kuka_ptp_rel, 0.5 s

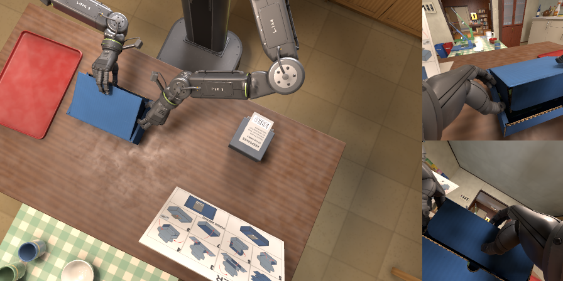R joints 62 43 -112 124 -46 -81 119, 474 -73 131, 76 27 -60, 62 1 79, 43, tips 11 12 105, 20 67 105, 6 67 105, -8 34 56, -18 33 50. L joints 69 47 -100 115 17 -42 118, 502 55 92, 8 -59 -81, -100 -8 -4, 42, tips 15 -12 104, 20 -67 105, 5 -67 105, -8 -34 56, -18 -32 50. Torso joints 738. Base. Camera 607 341 1047, -12 -5 -99, -41 91 1

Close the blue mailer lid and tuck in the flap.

R: PTP_REL {A1 -3.77, A2 4.08, A3 12.55, A4 7.57, A5 21.01, A6 7.16, A7 -11.42}
R: GRIP(41.9)
L: GRIP(48.5)
L: SET_thumb({thumb_x 0.3, thumb_y 1.8, thumb_z 0.4})
